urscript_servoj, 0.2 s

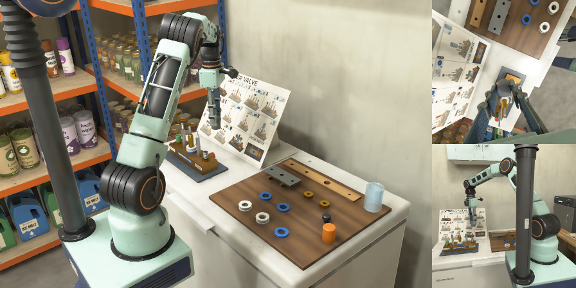R joints -22 37 24 74 -15 72 -81, 493 343 210, 0 0 -100, -80 -61 1, 32. Torso joints 379. Base. Camera -235 -722 784, 50 73 -46, 81 -59 -7
servoj([-0.3849, 0.6513, 0.4128, 1.2971, -0.2601, 1.2513, -1.4173])
rq_move(195)
set_torso([0.379])
set_base([0.000, 0.000, 0.0000])

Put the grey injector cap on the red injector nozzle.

servoj([-0.4786, 0.7165, 0.4297, 1.1600, -0.2812, 1.3215, -1.4009])
rq_move(254)
set_base([0.000, 0.000, -0.0001])
